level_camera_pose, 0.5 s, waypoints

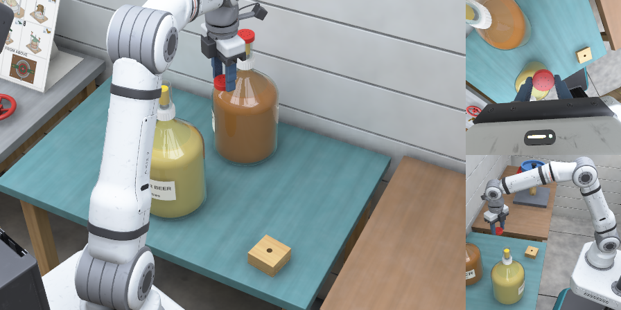R -31 1002 1371, 1 100 -1, 51 -1 -86, 44. Camera 1353, -1 67 75, 100 1 0
R492750593501600499551499414044

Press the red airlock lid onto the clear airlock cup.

R464742591500600499553499415034
